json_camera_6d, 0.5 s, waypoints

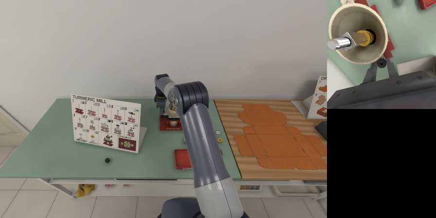R -8 10 897, -1 70 72, -19 71 -68, 30. Base. Camera 781, 0 -70 -71
{"arm": {"position": [-0.008, 0.010, 0.897], "rotation": [0.983, 0.138, -0.125, -0.186, 0.705, -0.684], "gripper": 0.030}, "base": [0.000, 0.000, 0.000]}

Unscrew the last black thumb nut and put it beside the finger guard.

{"arm": {"position": [-0.007, 0.010, 0.898], "rotation": [0.505, 0.623, -0.597, -0.863, 0.357, -0.357], "gripper": 0.011}, "base": [0.000, 0.000, 0.000]}
